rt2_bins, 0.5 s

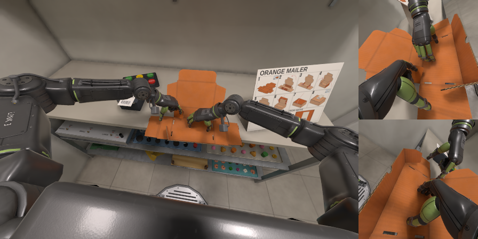R 444 -43 876, 1 1 -100, 16 99 1, 81, tips 16 -2 124, 21 93 126, 4 93 125, -13 95 122, -28 96 107. L 470 105 919, -1 0 -100, -53 85 0, 69, tips 15 12 123, 16 -99 125, 6 -43 74, -10 -40 66, -22 -39 60. Base. Head 8 54. Camera 93 10 1407, 59 8 -80, 14 -99 0

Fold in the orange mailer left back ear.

0 128 128 128 128 128 128 46 128 128 128 128 128 128 128 128 128 128 128 128 128 128 128 99 179 135 128 128 128 68 128 128 128 128 123 127 128 128 128 128 128 128 128 128 128 128 128 128 128 128
